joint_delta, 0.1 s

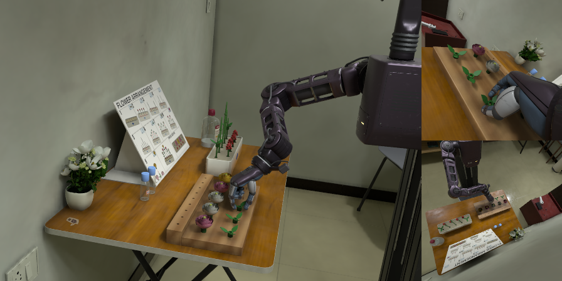R joints 69 22 -109 112 18 -64 97, 427 67 43, 2 15 -99, 94 33 7, 12, tips 13 22 105, 13 56 105, 5 37 62, -9 34 55, -18 33 50. Torso joints 570. Base. Camera 419 1238 616, 9 -95 -31, -99 -11 7

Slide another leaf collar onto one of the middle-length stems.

R500501500501499499501499t500502500i500498500m500500500r500500500l500500500 B500500500
